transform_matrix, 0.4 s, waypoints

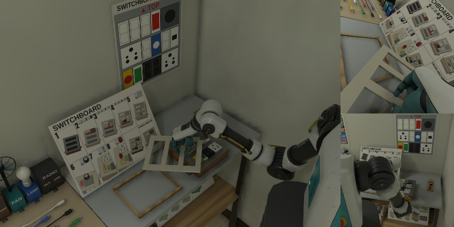R 494 -301 98, -3 0 -100, 98 18 -3, 6, tips 15 32 124, 16 60 125, 7 45 63, -10 43 56, -22 42 51. Base. Camera 237 612 1051, 25 -74 -63, -95 -32 0
matrix: -0.180 0.983 -0.031 0.494 0.984 0.180 -0.002 -0.301 0.004 -0.031 -1.000 0.098; gripper: 0.006; thumb: 0.015 0.032 0.124; index: 0.016 0.060 0.125; middle: 0.007 0.045 0.063; ring: -0.010 0.043 0.056; little: -0.022 0.042 0.051
base: 0.000 0.000 0.000

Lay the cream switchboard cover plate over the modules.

matrix: 0.375 0.926 -0.044 0.445 0.927 -0.374 0.016 -0.377 -0.001 -0.047 -0.999 0.098; gripper: 0.000; thumb: 0.017 0.053 0.116; index: 0.019 0.039 0.116; ring: -0.011 0.043 0.056; little: -0.022 0.042 0.050
